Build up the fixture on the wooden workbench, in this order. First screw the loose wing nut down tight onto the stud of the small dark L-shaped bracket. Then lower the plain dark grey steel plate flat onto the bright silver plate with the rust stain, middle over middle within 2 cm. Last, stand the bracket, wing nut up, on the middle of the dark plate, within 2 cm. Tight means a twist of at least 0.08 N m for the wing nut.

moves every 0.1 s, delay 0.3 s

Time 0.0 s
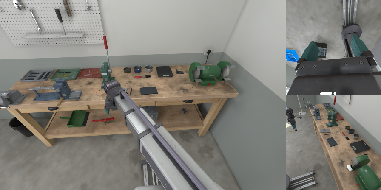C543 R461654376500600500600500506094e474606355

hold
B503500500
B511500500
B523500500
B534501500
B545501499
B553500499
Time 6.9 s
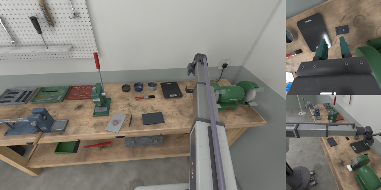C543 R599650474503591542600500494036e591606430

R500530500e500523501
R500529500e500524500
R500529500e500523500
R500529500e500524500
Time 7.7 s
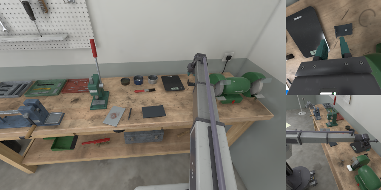C543 R599650474503591541600500494036e591606430

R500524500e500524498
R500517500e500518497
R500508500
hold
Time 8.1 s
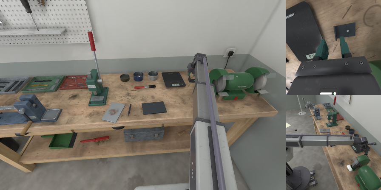C543 R599650474503591541600500494036e591606430

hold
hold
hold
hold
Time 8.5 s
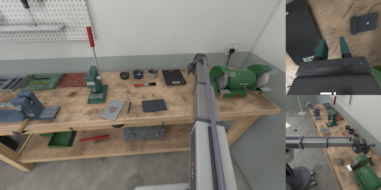C543 R599650474503591542600500494036e591606430

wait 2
R507500503501500496500
R515498507502500492500
R522497511502499488500
R526494514503498485500
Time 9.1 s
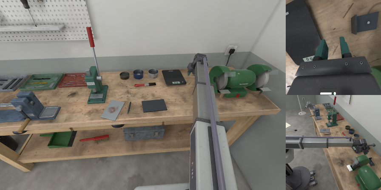C543 R600650474503591542600500494036e591606430

R528493515503498484500
R528492514503499484500
R523493511502499487500
R516494508502500490500
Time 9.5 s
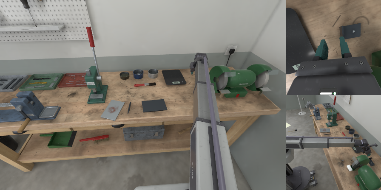C543 R610648480520586546598480495036e593606433

R508496505
R503498502501500498500
hold
hold
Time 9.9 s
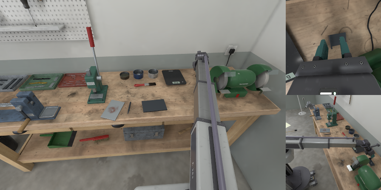C543 R617645483531582548594467495036e595606436

hold
R499501500
R499506500e499506500
R500514500e499514500
R500522500e500520501
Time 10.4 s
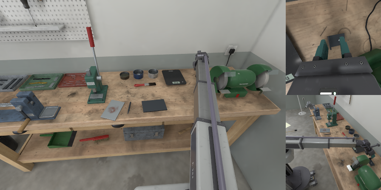C543 R618645484532581549594466495036e595606436

R500526500e500524501
R500526500e500524501
R500521500e500521500
R500512500e500512500
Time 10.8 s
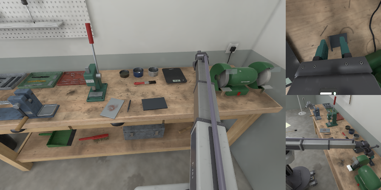C543 R617645483532581549594466495036e595604436

hold
hold
hold
R499500499500500500464
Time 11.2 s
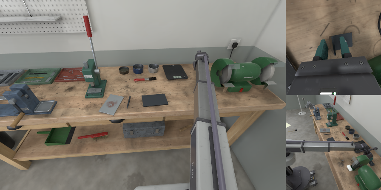C543 R617645483532581549594466495036e595606436

hold
hold
hold
hold
hold
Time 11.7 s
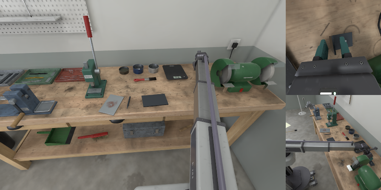C543 R617645483532581549594466495036e594606436

hold
hold
hold
hold
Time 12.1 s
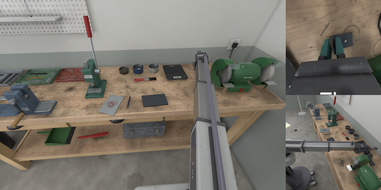C543 R617645483532581549594466495013e594606436

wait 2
R500498500
R500491500e500491500
R500482500e500483500
R500474500e499477499
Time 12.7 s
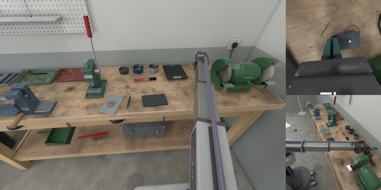C543 R617645483532581549594466495005e594606435

R500471499e498476498
R500471499e498476498
R500476500e500477500
R500484500499500500500e501484502
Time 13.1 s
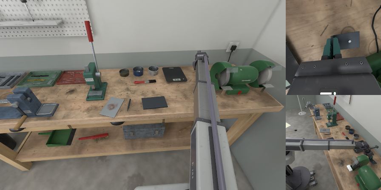C543 R617645483532581549594466495005e594606435

hold
hold
hold
hold
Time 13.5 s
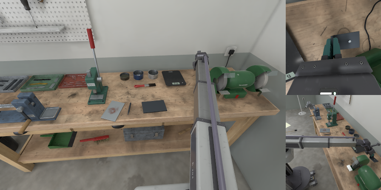C543 R617645483532581549594466495005e594606436

hold
R489500491500500501500
R477501480501500503500
R464501469502500505500
R459501463502500507500
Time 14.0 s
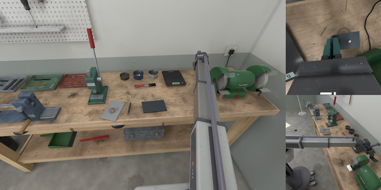C543 R617645483532581549594466495005e594606435

R455502461502500508500
R454502460501500508500
R457502458500500507500
R460502454500500507500
